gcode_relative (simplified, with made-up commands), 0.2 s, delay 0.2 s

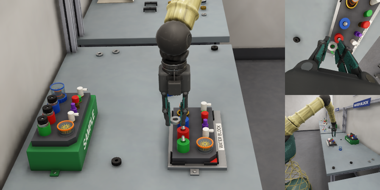R 822 -19 980, 0 0 -100, -89 45 0, 27. Camera 1275 919 1684, -31 -80 -52, -92 39 -5

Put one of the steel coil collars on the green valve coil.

G91 G1 X0.0 Y7.7 Z-4.8 A0.0 B0.0 C0.0 S23.1
